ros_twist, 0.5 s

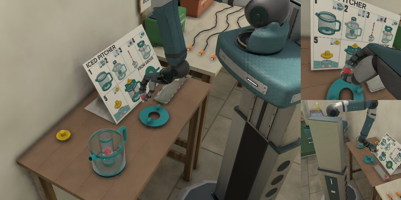R 269 -348 125, 39 -1 -92, -2 -100 0, 25, tips 15 28 124, 21 68 125, 4 67 125. Base. Camera 679 581 974, -32 -68 -65, -90 43 0

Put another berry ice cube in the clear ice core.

twist: {linear: {x: 0.170, y: 0.129, z: 0.093}, angular: {x: 0.00, y: 0.00, z: 0.53}}
gripper: {position: 0.010}
thumb: {thumb_x: 0.000, thumb_y: 0.000, thumb_z: 0.000}
index: {index_x: 0.000, index_y: 0.000, index_z: 0.000}
middle: {middle_x: 0.000, middle_y: 0.000, middle_z: 0.000}
cmd_vel: {linear: {x: 0.000, y: 0.000}, angular: {z: 0.000}}
